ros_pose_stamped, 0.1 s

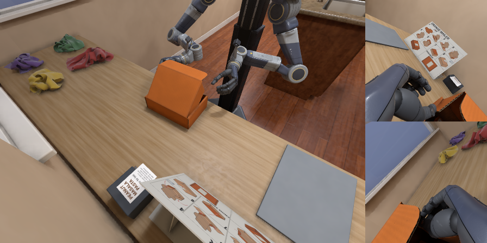R 566 -113 142, 92 34 -17, 35 -94 0, 0, tips 15 41 124, 20 53 125, 3 53 125, -12 51 121, -27 51 110. L 480 155 152, 91 -36 -22, -37 -93 0, 25, tips 15 -27 124, 21 -67 125, 4 -67 125, -13 -68 122, -27 -70 109. Base. Camera 1012 433 638, -45 -42 -79, -66 75 -2
right_pose: {position: {x: 0.5662, y: -0.1128, z: 0.1419}, orientation: {x: -0.753, y: -0.136, z: -0.634, w: 0.112}}
right_gripper: {position: 0.0000}
right_thumb: {thumb_x: 0.0151, thumb_y: 0.0410, thumb_z: 0.1242}
right_index: {index_x: 0.0202, index_y: 0.0531, index_z: 0.1247}
right_middle: {middle_x: 0.0026, middle_y: 0.0528, middle_z: 0.1250}
right_ring: {ring_x: -0.0118, ring_y: 0.0511, ring_z: 0.1211}
right_little: {little_x: -0.0274, little_y: 0.0512, little_z: 0.1096}
left_pose: {position: {x: 0.4799, y: 0.1552, z: 0.1520}, orientation: {x: 0.766, y: -0.148, z: 0.614, w: 0.117}}
left_gripper: {position: 0.0252}
left_thumb: {thumb_x: 0.0150, thumb_y: -0.0266, thumb_z: 0.1245}
left_index: {index_x: 0.0207, index_y: -0.0669, index_z: 0.1254}
left_middle: {middle_x: 0.0039, middle_y: -0.0668, middle_z: 0.1254}
left_ring: {ring_x: -0.0128, ring_y: -0.0678, ring_z: 0.1218}
left_little: {little_x: -0.0270, little_y: -0.0696, little_z: 0.1095}
base: {forward: 0.0000, left: 0.0000, turn_left: 0.000}

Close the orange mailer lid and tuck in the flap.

right_pose: {position: {x: 0.5665, y: -0.1117, z: 0.1387}, orientation: {x: -0.757, y: -0.137, z: -0.629, w: 0.114}}
right_thumb: {thumb_x: 0.0174, thumb_y: 0.0790, thumb_z: 0.1022}
right_index: {index_x: 0.0194, index_y: 0.0326, index_z: 0.1141}
right_middle: {middle_x: 0.0054, middle_y: 0.0398, middle_z: 0.1170}
right_ring: {ring_x: -0.0115, ring_y: 0.0459, ring_z: 0.1182}
right_little: {little_x: -0.0275, little_y: 0.0519, little_z: 0.1096}
left_pose: {position: {x: 0.4689, y: 0.1469, z: 0.1748}, orientation: {x: 0.789, y: -0.204, z: 0.568, w: 0.115}}
left_gripper: {position: 0.0520}
left_thumb: {thumb_x: 0.0150, thumb_y: -0.0103, thumb_z: 0.1245}
left_index: {index_x: 0.0207, index_y: -0.0832, index_z: 0.1254}
left_middle: {middle_x: 0.0039, middle_y: -0.0822, middle_z: 0.1254}
left_ring: {ring_x: -0.0128, ring_y: -0.0836, ring_z: 0.1218}
left_little: {little_x: -0.0271, little_y: -0.0854, little_z: 0.1095}
base: {forward: -0.0001, left: 0.0000, turn_left: 0.000}
